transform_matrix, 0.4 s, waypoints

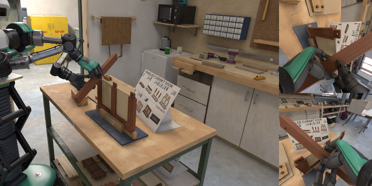R 594 188 302, 0 48 -88, 100 3 1, 13, tips 20 39 121, 22 68 124, 3 65 123, -10 40 66, -21 39 60. L 588 167 262, 100 7 6, -1 -55 83, 51, tips 19 -3 125, 24 -70 126, 4 -68 124, -10 -40 66, -21 -39 59. Base. Camera 1289 -894 700, -34 87 -37, 92 38 6
right matrix: -0.028 1.000 -0.004 0.594 0.875 0.027 0.484 0.188 0.484 0.010 -0.875 0.302; gripper: 0.013; thumb: 0.020 0.039 0.121; index: 0.022 0.068 0.124; middle: 0.003 0.065 0.123; ring: -0.010 0.040 0.066; little: -0.021 0.039 0.060
left matrix: -0.089 -0.013 0.996 0.588 0.829 -0.555 0.067 0.167 0.551 0.832 0.060 0.262; gripper: 0.051; thumb: 0.019 -0.003 0.125; index: 0.024 -0.070 0.126; middle: 0.004 -0.068 0.124; ring: -0.010 -0.040 0.066; little: -0.021 -0.039 0.059
base: 0.000 0.000 0.000

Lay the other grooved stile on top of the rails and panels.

right matrix: -0.028 1.000 -0.004 0.593 0.875 0.027 0.484 0.188 0.484 0.010 -0.875 0.303; gripper: 0.000; thumb: 0.022 0.071 0.102; index: 0.021 0.050 0.118; middle: 0.004 0.051 0.116; little: -0.021 0.039 0.059
left matrix: -0.090 -0.014 0.996 0.588 0.829 -0.555 0.067 0.167 0.552 0.832 0.061 0.262; gripper: 0.079; thumb: 0.015 0.004 0.125; index: 0.024 -0.089 0.125; middle: 0.005 -0.089 0.125
